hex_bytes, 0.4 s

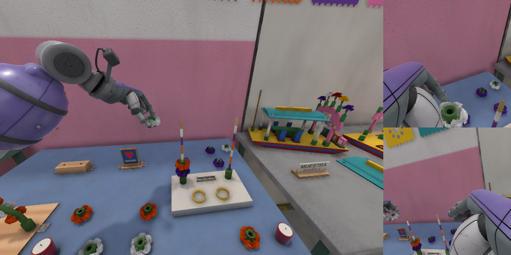R 344 40 136, -77 63 9, -5 -21 98, 96, tips 15 -12 123, 21 106 124, 4 106 125, -13 107 122. L -125 161 389, 50 87 1, 0 2 -100, 24, tips 15 -19 124, 16 -72 125, 7 -45 65, -10 -42 57. Base. Head -6 26. Camera 449, 0 43 90, 100 0 0

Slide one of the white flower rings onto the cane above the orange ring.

800800800800800800000800800800800800800800800800800800800BDB8138747447FB966E71800800800800800800800800800800800800800800800800800
